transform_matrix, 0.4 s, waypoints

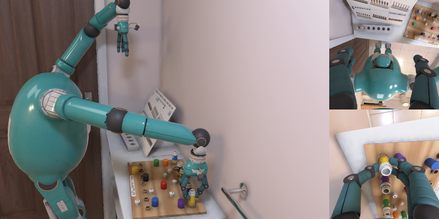R 468 -619 63, -6 1 -100, -98 17 6, 17, tips 0 -17 145, 12 18 147, -12 16 146. L 340 -4 528, 0 0 -100, 0 -100 0, 126, tips 0 75 145, 12 -74 147, -12 -74 147. Base. Camera 30 -1487 723, 32 89 -32, 94 -33 3
right matrix: -0.170 -0.984 -0.060 0.468 -0.985 0.169 0.014 -0.619 -0.004 0.062 -0.998 0.063; gripper: 0.017; thumb: 0.000 -0.017 0.145; index: 0.012 0.018 0.147; middle: -0.012 0.016 0.146
left matrix: 1.000 -0.001 0.003 0.340 -0.001 -1.000 0.000 -0.004 0.003 0.000 -1.000 0.528; gripper: 0.126; thumb: 0.000 0.075 0.145; index: 0.012 -0.074 0.147; middle: -0.012 -0.074 0.147
base: 0.000 0.000 0.000

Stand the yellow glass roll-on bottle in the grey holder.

right matrix: -0.161 -0.985 -0.068 0.463 -0.987 0.161 0.015 -0.585 -0.004 0.069 -0.998 0.127; gripper: 0.002; thumb: 0.000 -0.005 0.141; index: 0.012 0.008 0.144; middle: -0.012 0.009 0.144
